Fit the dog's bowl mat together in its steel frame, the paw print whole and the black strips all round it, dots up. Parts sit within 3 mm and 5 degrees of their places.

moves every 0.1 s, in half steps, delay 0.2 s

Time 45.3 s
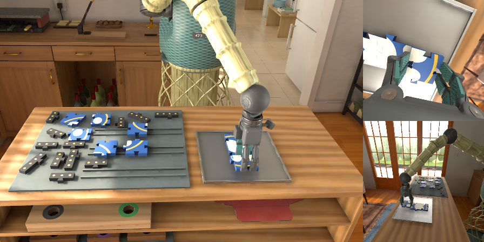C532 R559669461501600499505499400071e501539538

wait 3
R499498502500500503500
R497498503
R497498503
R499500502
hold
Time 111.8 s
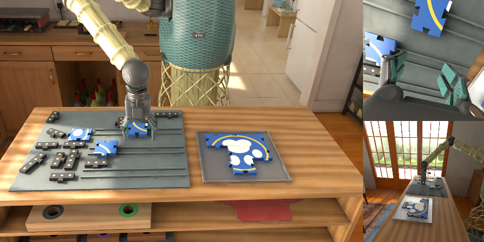C532 R462660481501600498600499505083e393541559

R426506495e464510527
R437510494e470514519
R449514496e477514515
R460518498e484514510
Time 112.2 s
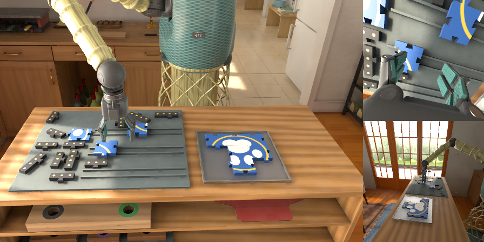C532 R445662480501600499600499505083e385544565

R470516498e488514505
R480512499
R487508500
R494506500
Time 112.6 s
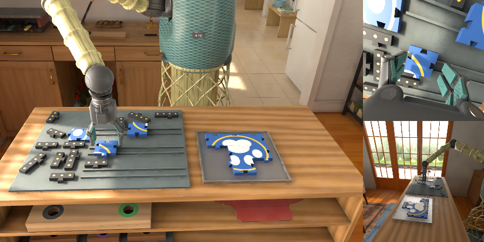C532 R438666479501600499600499505083e382546567

R498502499
hold
hold
hold
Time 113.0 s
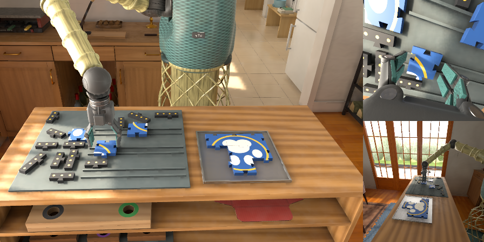C532 R437666479500600499600500505083e381547567

hold
hold
R503498503
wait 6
R500504500
R501510498
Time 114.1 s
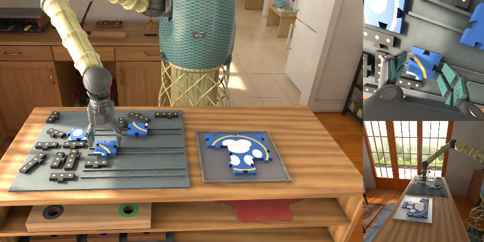C532 R437666479500600499600500505083e381547567

R501516498
R500518500
R502516501
R502512501
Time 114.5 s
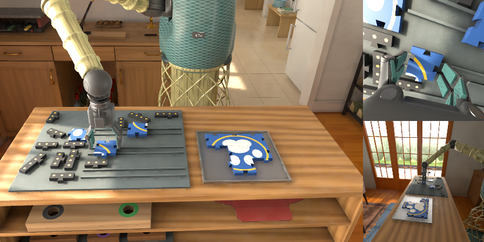C532 R437669479500600499600500505083e382548566

R502506501
hold
R500500500500500500486
hold
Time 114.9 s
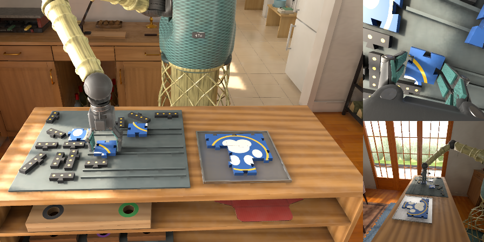C532 R437671479500600499600500505083e382548565

hold
R502498501
hold
hold
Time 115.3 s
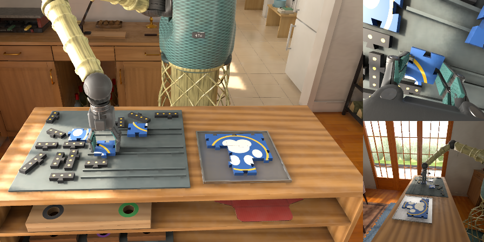C532 R437671479500600499600500505072e382549565

R502490501500500500496
R503480500e498494506
R504468498500502500500e496492507
R508464499502504501500e500486506
R527464496502512501500e514478496
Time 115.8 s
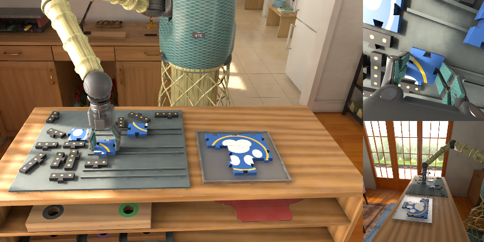C532 R437669479501600499600500505072e382547566

R549470495500522500500e530476483
R576478491500528500500e544478469
R593486490500530500500e559480458
R600494488500530500500e567480455
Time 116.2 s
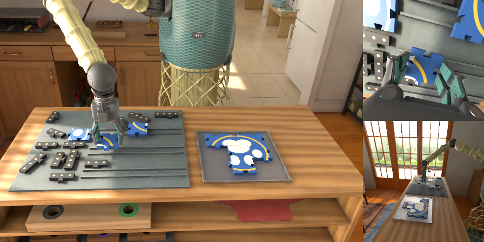C532 R445662478500600499600500492072e388542563

R603498487500528500500e571486453
R603500487500528500500e574488453
R605500487498530499500e577490455
R609498485498530499500e580490458
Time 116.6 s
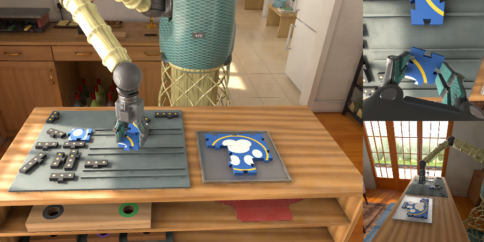C532 R467660475500600499596500470072e404539553

R607498486500528500500e583492461
R605498487500528500500e584494463
R603500487498530499500e583496468
R604498486498530499500e584498469
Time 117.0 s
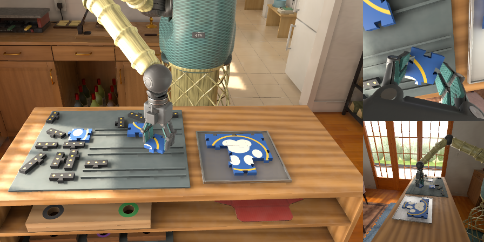C532 R491660472500600499586500450072e423537543

R605498487500530500500e587500472
R607498486500530500500e590502474
R607498486498530499500e589504479
R605498487498528499500e589506481
